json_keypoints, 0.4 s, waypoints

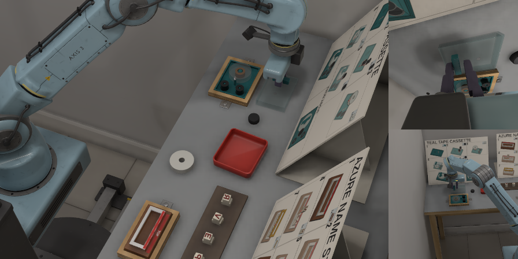R 448 -508 35, 0 -1 -100, -100 -1 0, 19. Camera -553 -801 1146, 55 29 -78, 41 -91 -6
{"arm": {"points": [447.8, -507.4, 155.4, 467.8, -508.2, 35.5, 428.9, -508.4, 35.3]}}

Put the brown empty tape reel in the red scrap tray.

{"arm": {"points": [450.0, -481.2, 186.1, 490.5, -474.3, 66.3, 411.1, -489.9, 65.8]}}
